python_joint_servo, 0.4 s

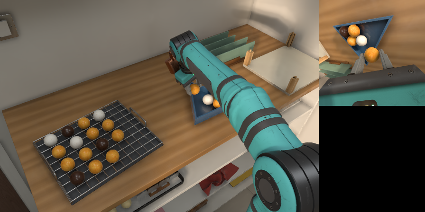R joints 15 -5 105 -19 73 -17, 597 -210 110, 4 -33 -94, -11 94 -33, 42. Camera -27 336 781, 62 -38 -69, -51 -86 2
arm.servo_j([0.255, -0.086, 1.836, -0.325, 1.275, -0.294])
arm.gripper.move(0.042)

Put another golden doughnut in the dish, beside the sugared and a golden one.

arm.servo_j([0.344, 0.007, 1.784, -0.437, 1.249, -0.163])
